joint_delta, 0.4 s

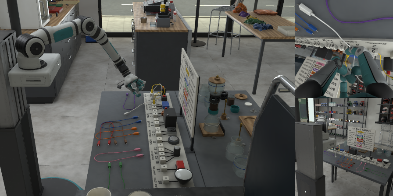R joints -44 75 69 -61 51 69, 642 323 97, 52 -44 -73, 83 44 33, 38, tips 0 28 99, 19 -7 147, 16 21 108, -16 21 108, -19 -6 146. Torso joints 861. Base. Camera 561 -1636 1022, 6 90 -44, 100 -6 2

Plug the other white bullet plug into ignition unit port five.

R561499438779569119500t500500500i499500499m500500500r500500500l501500499 B500500500
